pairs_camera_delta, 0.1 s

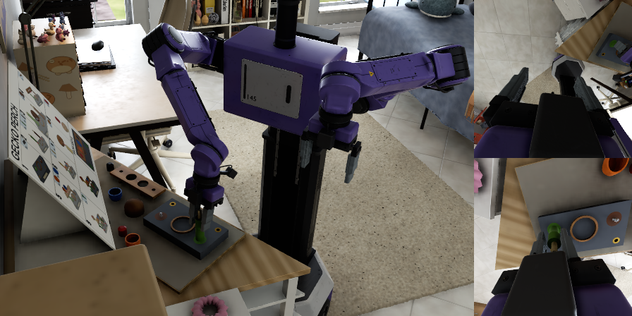R -100 172 1346, -15 88 44, -79 -38 49, 31. L 199 22 1118, -2 81 58, -86 -32 41, 94. Base. Camera 1006, 3 -83 -56

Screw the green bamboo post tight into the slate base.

R: position x=+0 y=+0 z=+3 rotation rx=+8.5 ry=-5.6 rz=-11.3 | L: position x=-1 y=+1 z=+0 rotation rx=+0.0 ry=+0.1 rz=-0.1 | base forward=+0 left=+0 turn_left=+0.0
